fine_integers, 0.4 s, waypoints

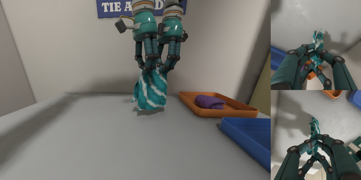R 541 -56 185, -4 9 -99, -84 -55 -2, 0, tips 0 -7 145, 12 6 146, -12 5 147. L 503 8 185, 6 -7 -100, 83 55 1, 0, tips 0 8 145, 12 -11 147, -12 -7 147. Base. Head 6 17. Camera 195 10 207, 95 10 -29, 10 -99 0
54071,-5636,18485,-27079,14600,1295,0,0,-708,14480,1152,627,14592,-1151,500,14696,50331,836,18513,14465,26903,-560,0,0,774,14497,1151,-1054,14672,-1152,-672,14739,0,0,0,1018,2980

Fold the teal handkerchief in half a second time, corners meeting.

55040,-6572,18486,-24518,18473,1232,0,0,746,13701,1152,-466,14075,-1152,-832,14084,52975,1860,18473,18476,24501,-823,0,0,-791,13704,1151,172,14150,-1151,758,14083,-9,-11,-1,1018,2980
